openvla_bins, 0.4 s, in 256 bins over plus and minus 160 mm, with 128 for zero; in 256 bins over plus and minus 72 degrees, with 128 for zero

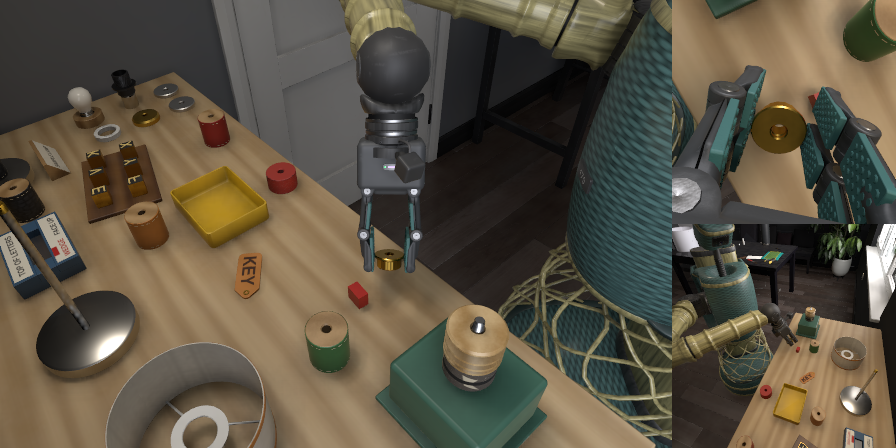R 70 37 639, 2 96 29, -99 -1 10, 39. Camera 547, -6 -72 -69

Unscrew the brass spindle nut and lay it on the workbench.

107 111 147 108 141 146 66
